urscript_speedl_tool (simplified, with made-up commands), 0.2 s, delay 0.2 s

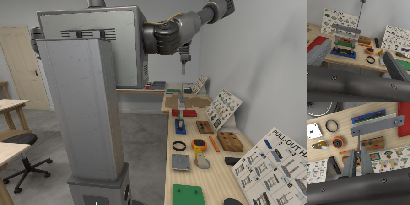R 206 118 982, 1 100 0, 13 0 99, 11. L -236 171 1032, 98 15 -11, -11 0 -99, 110. Base. Camera 1353, -1 33 95, 100 2 0

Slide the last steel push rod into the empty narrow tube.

right: speedl(in_tool([-0.002, 0.004, 0.181, 0.00, 0.00, 0.00]), a=5)
right: rq_move(255)
left: speedl(in_tool([0.000, 0.000, 0.000, 0.00, 0.00, 0.00]), a=5)
left: rq_move(0)
set_base([0.000, 0.000, 0.00])
